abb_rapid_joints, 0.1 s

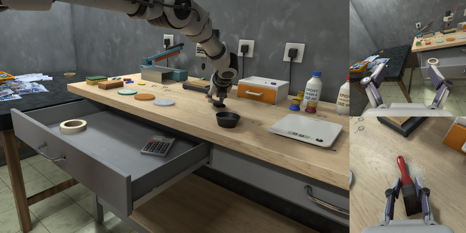R joints 93 51 38 -121 35 -92, 644 -754 185, 71 -5 -70, -6 -100 0, 36. L joints 128 47 131 114 -65 -38, 534 268 357, 83 -56 -7, -55 -78 -29, 96. Torso joints 735. Camera -341 -506 459, 94 -8 -33, -8 -100 3
T_ROB_R: MoveAbsJ [92.8,50.6,37.9,-120.7,35.1,-92.4], vmax, fine, tool0;
T_ROB_R: g_MoveTo 35.6;
T_ROB_L: MoveAbsJ [127.7,47.1,130.9,114.0,-65.3,-38.4], vmax, fine, tool0;
T_ROB_L: g_MoveTo 96.0;
Set_torso [735.3];

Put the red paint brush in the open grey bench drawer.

T_ROB_R: MoveAbsJ [99.6,52.2,42.2,-127.8,33.3,-89.9], vmax, fine, tool0;
T_ROB_R: g_MoveTo 0.0;
